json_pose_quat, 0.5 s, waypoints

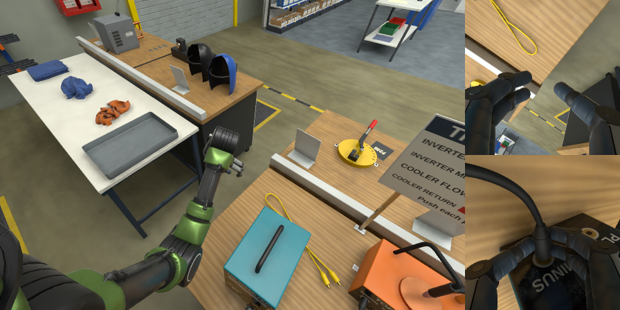R 204 -38 66, 43 33 -84, 36 79 49, 14, tips 0 -16 144, 12 16 146, -12 15 146. L 621 96 312, 23 -37 -90, 16 93 -34, 27, tips 0 23 146, 12 -21 146, -12 -22 147. Base. Camera 109 13 978, 66 11 -74, 17 -99 0
{"right": {"position": [0.204, -0.038, 0.066], "rotation": [0.178, 0.235, 0.930, 0.221], "gripper": 0.014, "thumb": [0.000, -0.016, 0.144], "index": [0.012, 0.016, 0.146], "middle": [-0.012, 0.015, 0.146]}, "left": {"position": [0.621, 0.096, 0.312], "rotation": [0.131, 0.060, 0.973, -0.183], "gripper": 0.027, "thumb": [0.000, 0.023, 0.146], "index": [0.012, -0.021, 0.146], "middle": [-0.012, -0.022, 0.147]}, "base": [0.000, 0.000, 0.000]}

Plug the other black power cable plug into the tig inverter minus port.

{"right": {"position": [0.211, -0.042, 0.066], "rotation": [0.180, 0.237, 0.929, 0.220], "gripper": 0.000, "thumb": [0.000, 0.014, 0.128], "index": [0.012, -0.011, 0.132], "middle": [-0.012, -0.011, 0.133]}, "left": {"position": [0.622, 0.096, 0.311], "gripper": 0.026, "middle": [-0.012, -0.021, 0.146]}}
